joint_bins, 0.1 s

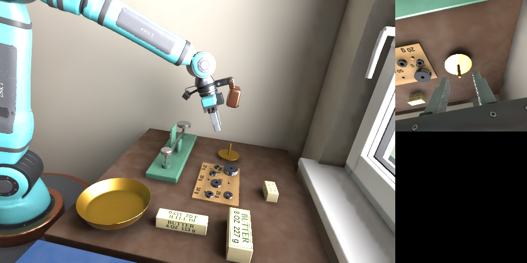R joints -39 4 110 -9 45 25, 613 416 122, 34 14 -93, -33 94 2, 40. Camera 887 -356 435, -38 84 -39, 89 45 9

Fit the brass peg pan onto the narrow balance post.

130 130 128 127 120 123 93
